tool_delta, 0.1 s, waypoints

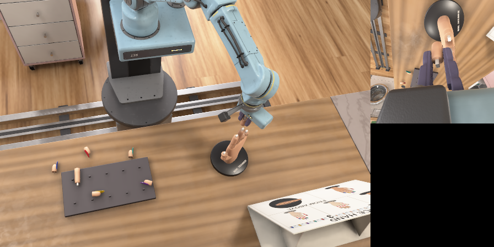R 271 916 553, 1 100 2, 70 1 -72, 16. Base. Camera 1129, 9 87 49, 100 -10 0

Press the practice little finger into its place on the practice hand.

R499521510500500501484 B500499500
